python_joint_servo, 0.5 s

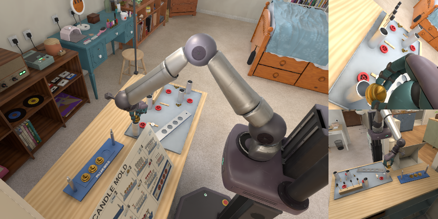R joints 6 55 17 82 -58 66 132, 599 -72 166, 0 0 -100, -4 -100 0, 26, tips 15 23 124, 24 64 126, 6 64 125, -10 43 56, -22 42 51. Torso joints 859. Base. Camera 279 539 891, 20 -69 -70, -93 -35 8
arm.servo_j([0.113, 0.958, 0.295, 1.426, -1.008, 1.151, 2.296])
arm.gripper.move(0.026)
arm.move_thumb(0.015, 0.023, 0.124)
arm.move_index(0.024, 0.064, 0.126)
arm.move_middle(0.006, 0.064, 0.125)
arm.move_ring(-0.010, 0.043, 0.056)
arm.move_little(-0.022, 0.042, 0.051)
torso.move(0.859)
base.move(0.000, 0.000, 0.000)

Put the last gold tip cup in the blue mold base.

arm.servo_j([-0.082, 1.025, 0.357, 1.158, -1.006, 1.297, 2.124])
arm.gripper.move(0.011)
arm.move_thumb(0.016, 0.034, 0.122)
arm.move_index(0.023, 0.058, 0.124)
arm.move_middle(0.006, 0.059, 0.124)
arm.move_ring(-0.011, 0.043, 0.055)
arm.move_little(-0.021, 0.041, 0.051)
